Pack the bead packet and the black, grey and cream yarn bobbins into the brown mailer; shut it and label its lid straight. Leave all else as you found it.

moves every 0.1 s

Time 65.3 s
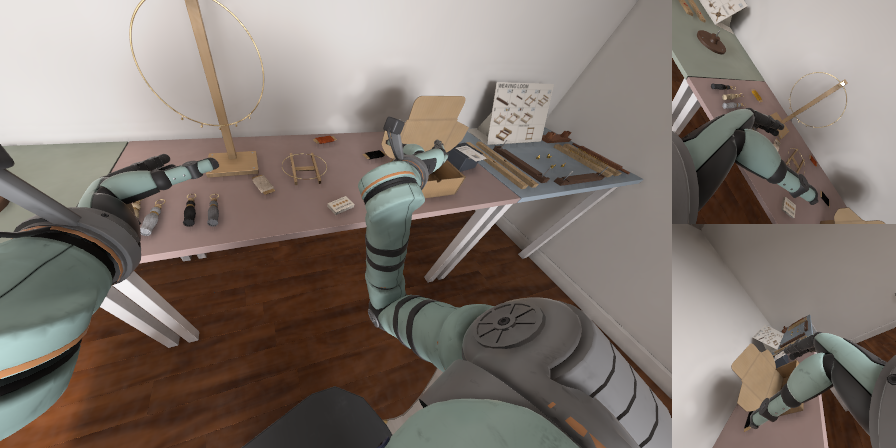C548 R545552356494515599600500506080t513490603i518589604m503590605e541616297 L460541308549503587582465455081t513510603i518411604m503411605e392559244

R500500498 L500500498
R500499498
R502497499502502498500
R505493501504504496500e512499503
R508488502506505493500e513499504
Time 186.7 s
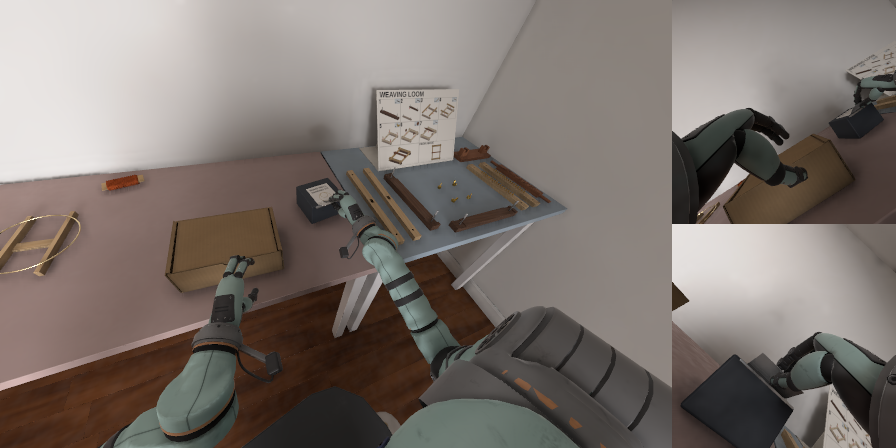C548 R511610374454550574474413542000t513534605i518545606m503545606e574624269 L470603306510567574524571433045t513490605i517432606m504432605e416615214

Rt500504498i500499499m500498498
hold
hold
Rm501498500
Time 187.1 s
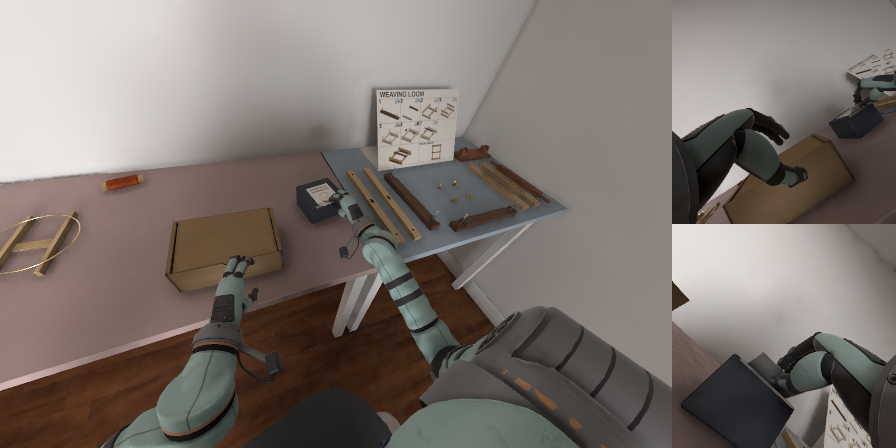C548 R511610374454550574474413542000t513534605i518545605m503545605e574624269 L470603306510567574524571433045t513490605i517432606m504432605e416615213

R500498498 L500500499t500497500i500503500m500503500
R499491500 L495499503498500497500t500495500i500505500m500505500
R498483501 L488497509496501493500m500505500
R498479500e484502511 L480496516494501489500t500496500i500506500m500505500
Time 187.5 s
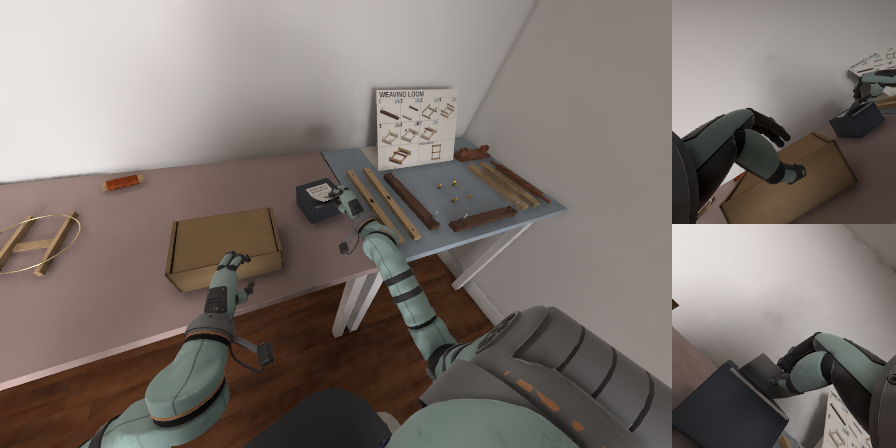C548 R510606375454550573474413542000t513535604i518545605m504544606e573624270 L467602309515569571529566430037t513486605i517436606m504437605e414614214

R500477498e485502510 L475495520493501487500t500496500i500506500m500505500e479481512
R503471494e488501509 L473494521492501486500t500496500i500506500m500505500e476477513
R506465490500500499500e489500510 L472494522491501485500t500496500i500506500m500505500
R505460487496499496500 L472494522491502485500t500496500i500506500m500505500
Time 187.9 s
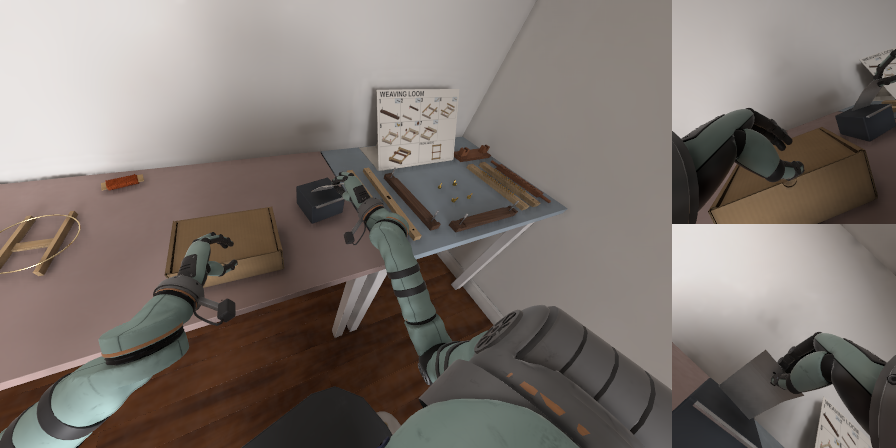C548 R512592372454551573472414543000t513535604i518546605m504544606e569625272 L455600319532573561540548422025t513481605i517444606m504443605e406606219

R501456486492498493500 L472493522492502485500t500495500i500506500m500505500
R493454486490498491500 L472494523492501485500t500495500i500506500m500505500
R485454485490499491500 L472495523491501485500t500495500i500506500m500505500
R477457484491500492500 L472495522491501485500t500495500i500506500m500505500
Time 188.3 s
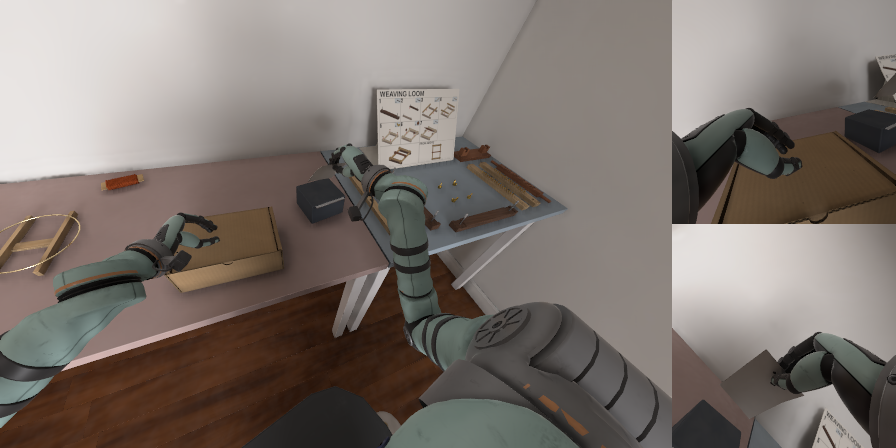C548 R507573366460566563461425554000t513535604i518546605m504544606e564620287 L444598329550571550547527416013t513476605i517451606m504449605e398595223

R470462484492500493500 L472494521492501486500t500495500i500507500m500505500e486467516
R464469482494500495500 L473494521492502486500t500495500i500507500m500505500e488467517
R460475480495501496500 L475495520492502486500t500495500m500505500
R457485479496502497500 L480496515493501489500t500495500m500506500
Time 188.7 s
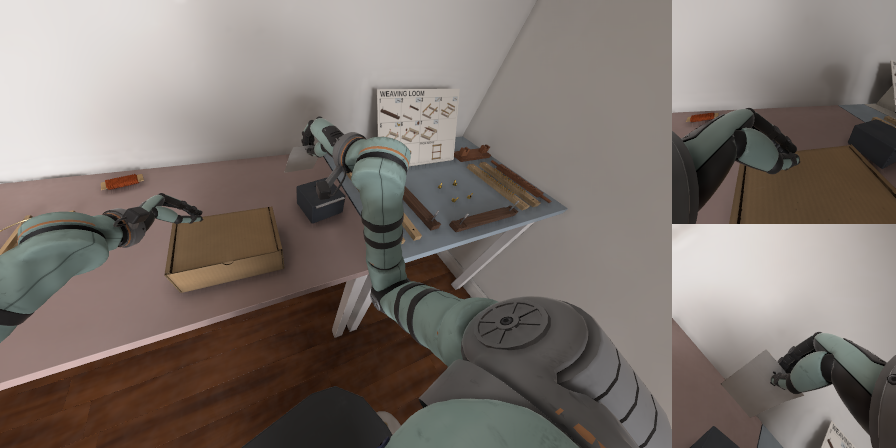C548 R491561359465574558457433561000t513535604i518546605m504544606e545611303 L433595339566564540548506413001t513470605i517458605m504455606e393582228

R455493478498502498500 L486496510495500492500t500494500
R455501476500503500500e473495496 L494498504t500494500
R456508475501504501500e488498496 Lt500494498i500503499m500502499
R459516474502504502500e499500498 Lt501484493i499511496m500505497
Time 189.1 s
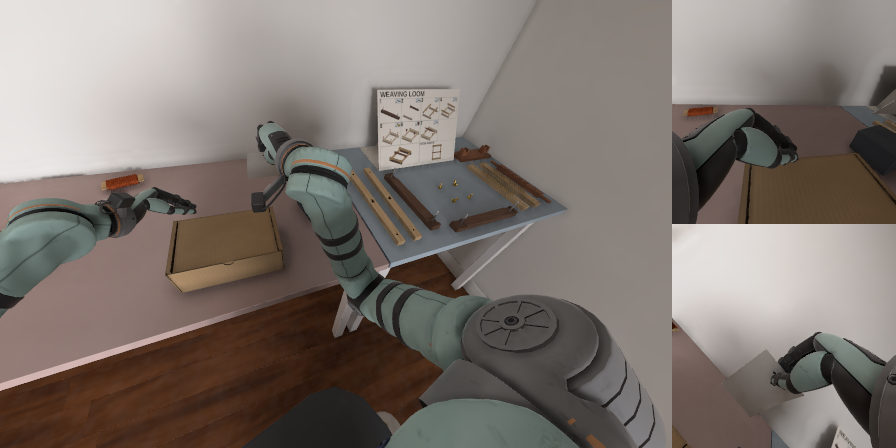C548 R471563349469574559461433563000t513535604i518546605m504544606e531609301 L430595341569561538548500412000t513465605i518457605m504459605e393578231

R462522474503504503500e504503499 Lt501491497i500506498m500502499
R466527474505504504500e505506495 L502500498500500500500t500497499i500503499m500501500
R469531474506505505500e507505497 Lm500499500
R473535472508506505500e507506495 L502500498t501498499i500501500
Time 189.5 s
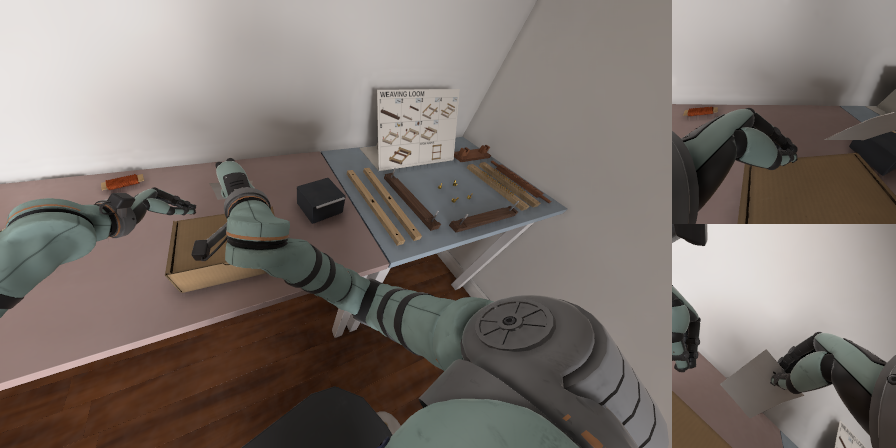C548 R456575338470567568471426560000t513535604i518546605m504544606e532612298 L430595341569561538548500412000t512466605i518459605m503459605e393578231

R479538472509506506500e505509488
R485537472510507507500e504510484 Lt501496499m500501500
R491534474511507507500e503509485 Lt500496499i499503499
R496528483508505505500
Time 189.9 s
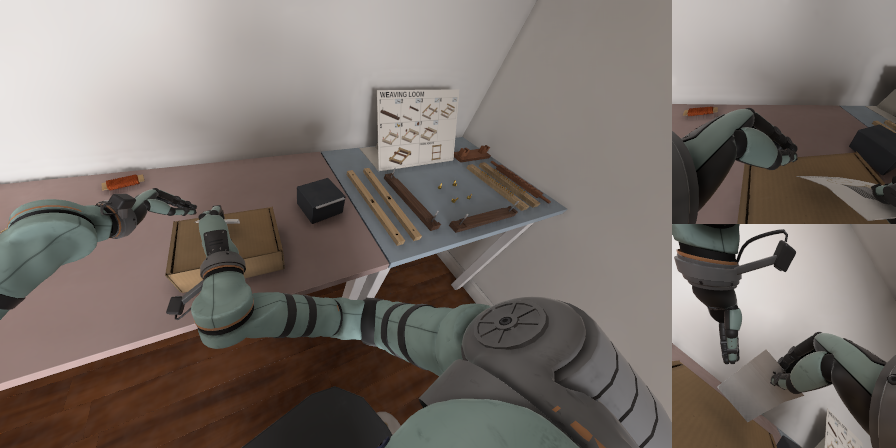C548 R450590328471553580484415550000t513535604i518546605m504544606e535617290 L430595341569561538548500412000t512465604i518458606m503459605e393579231

R500523493505502502500
R501522500502501501500 Li500502499
R500522503
R500521503 Lt501497499
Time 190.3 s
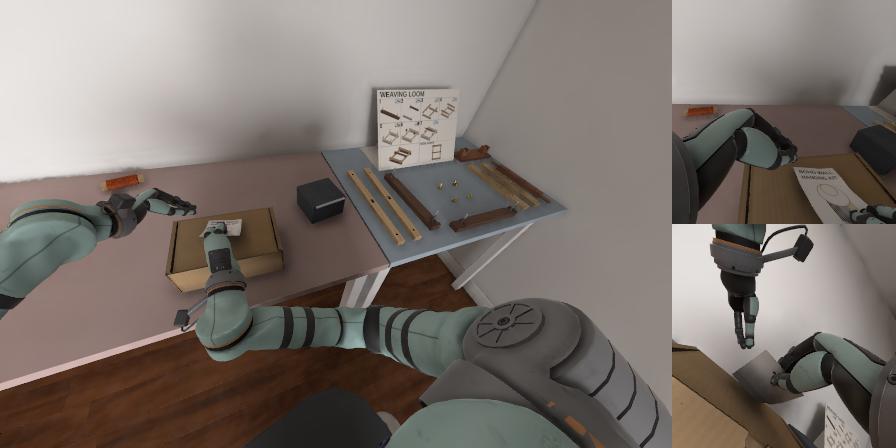C548 R449600328472550582487413548000t513535604i518546605m504544606e537619287 L430595341569561538548500412000t512466605i518459605m503459605e393579231

R500518503
R500511501
R501503500
hold
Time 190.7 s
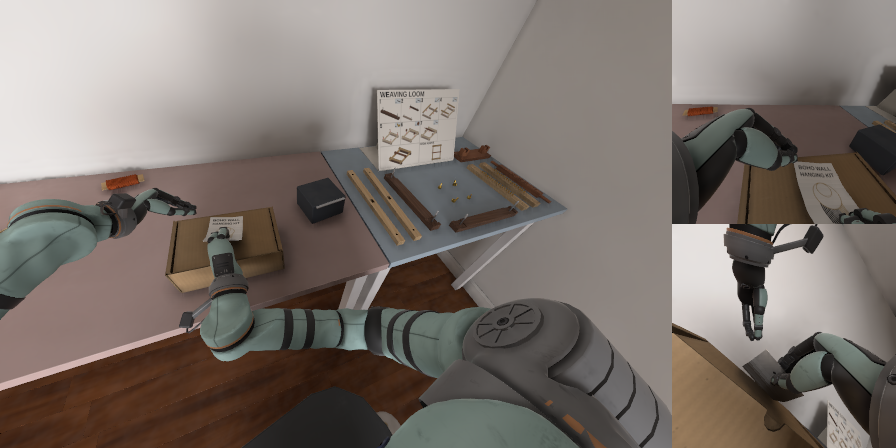C548 R449604329472550582487413548000t513535604i518546605m504544606e539620287 L430595341569561538548500412000t512466605i518460605m503459605e393579231

hold
Lt500497499
hold
L503499498i500499500
Lt501497498
L503499498
Lt501496499
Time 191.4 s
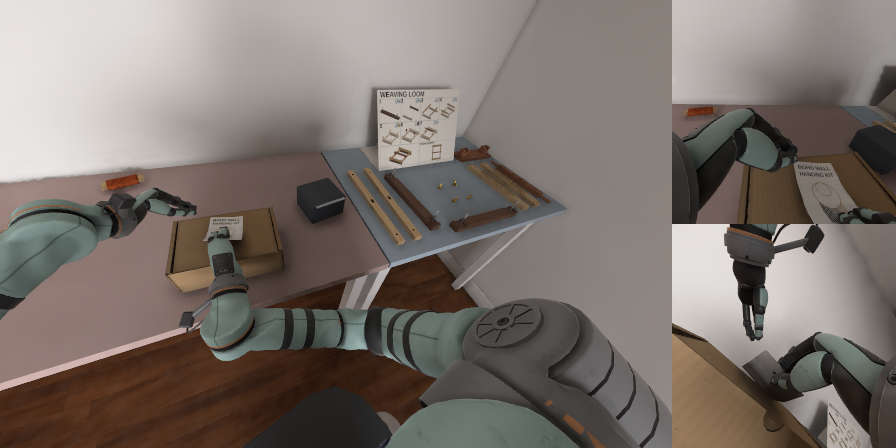C548 R449604329472550582487414548000t513535604i518546605m504544606e539620287 L430595341569561538548500412000t512467604i518460605m503460605e393579231

Lt500496499i501500500
hold
R502500500501499498500 L507501500
R502501500502496495500e503494514 L516505504i500499500
R502501499502495494500 L525508507
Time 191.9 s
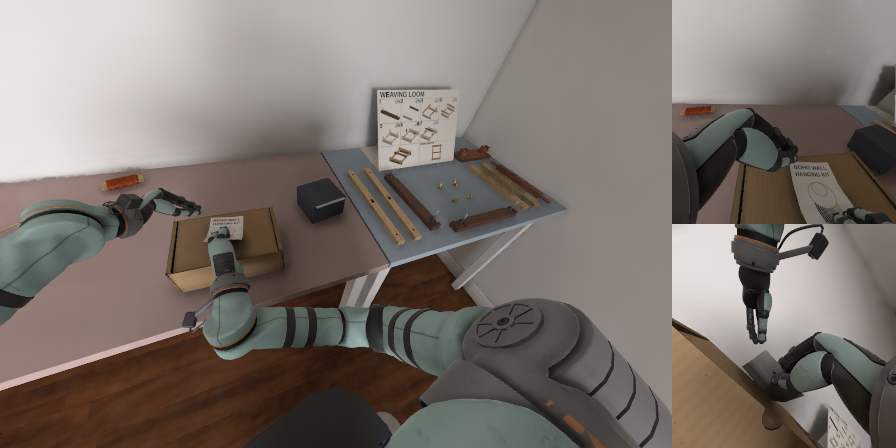C548 R449604329472550582482413547000t513535604i518546605m504544606e540619289 L433596342569561538548500412000t512467604i519460605m503460605e394580233

R503501499502495494500 L531511509
R502501499502496495500 L528514507
L520518504
L511518501
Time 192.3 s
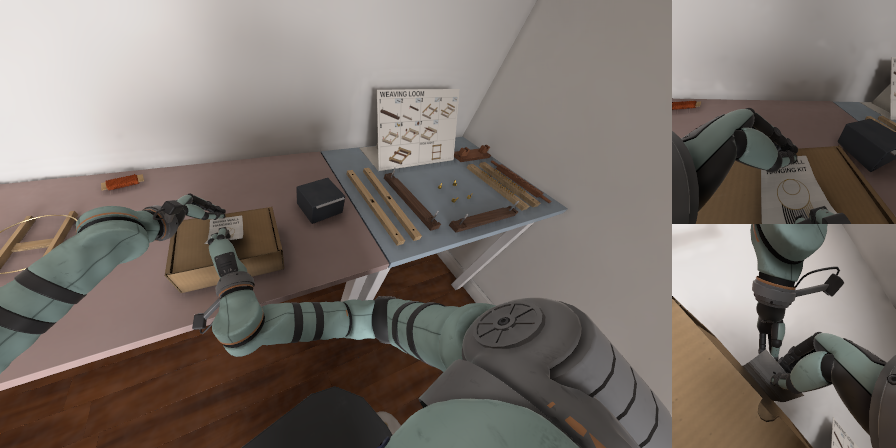C548 R449605329471550582474414544000t513535604i518546605m504544606e542618291 L443601346569562538548500412000t512467604i518460605m503460605e401585237

L505514499
L502511498
L502510498
Rt500501500 L502507498
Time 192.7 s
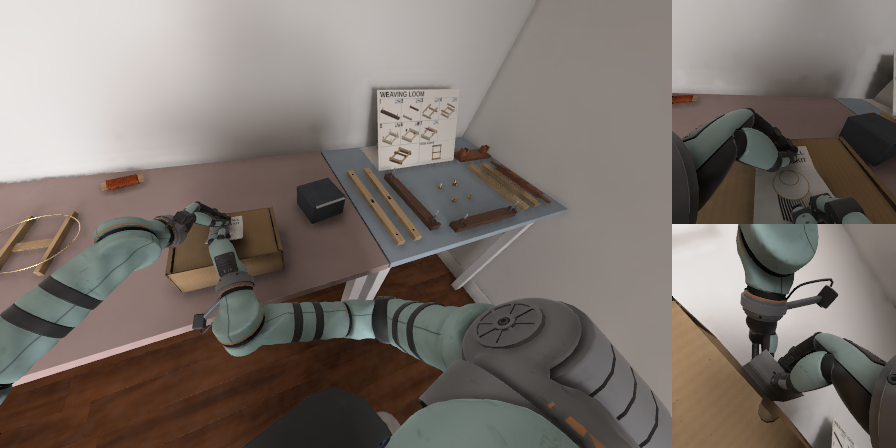C548 R450605329471550582474414544000t513535604i518546605m504544606e542618292 L444608347569561538548501412000t512467604i518460605m503460605e403588237

Rt499500500i500500501m500499500 L502505497
R501500499t500499500i500501500m500501500 L501505498499500500500
Rt500498500i500502500m500502500 L501505498
Rt500497500i500503500m500503500
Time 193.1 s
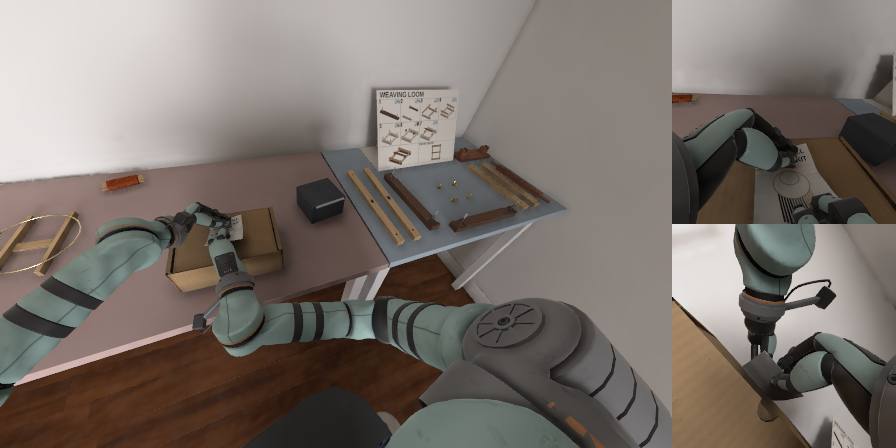C548 R449605329471550582474414544000t513534605i518547605m504545606e542618292 L444608347569561538548500412000t512467604i518460605m504461604e402588237

Rt500497500i500504500m500504500
Rt500490500i500509500m500510500
Rt500489499i500507500m500509499
Rt499489499i500504500m500506499
